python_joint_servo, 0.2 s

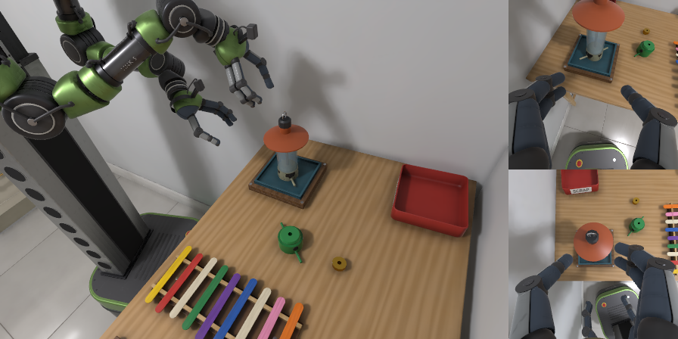R joints -30 17 99 11 -67 123, 620 53 279, 52 -13 -84, -25 -97 0, 61, tips 0 -39 146, 12 39 147, -12 39 147. L joints -15 -18 109 47 -47 61, 494 63 154, 76 -8 -64, -11 -99 0, 82, tips 0 50 145, 12 -49 147, -12 -49 147. Torso joints 758. Base. Camera 786 -539 606, -25 69 -68, 97 23 -13
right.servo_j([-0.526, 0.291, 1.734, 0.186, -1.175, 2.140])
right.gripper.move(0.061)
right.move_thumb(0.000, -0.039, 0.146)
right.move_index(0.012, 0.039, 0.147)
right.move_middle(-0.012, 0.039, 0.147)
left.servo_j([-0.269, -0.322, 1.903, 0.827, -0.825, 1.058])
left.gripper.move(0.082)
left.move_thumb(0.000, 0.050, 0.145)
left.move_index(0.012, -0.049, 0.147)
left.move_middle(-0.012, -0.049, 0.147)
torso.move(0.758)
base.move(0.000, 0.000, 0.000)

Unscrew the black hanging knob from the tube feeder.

right.servo_j([-0.509, 0.404, 1.600, 0.128, -1.239, 2.365])
right.gripper.move(0.054)
right.move_thumb(0.000, -0.030, 0.144)
right.move_index(0.012, 0.032, 0.146)
right.move_middle(-0.012, 0.032, 0.146)
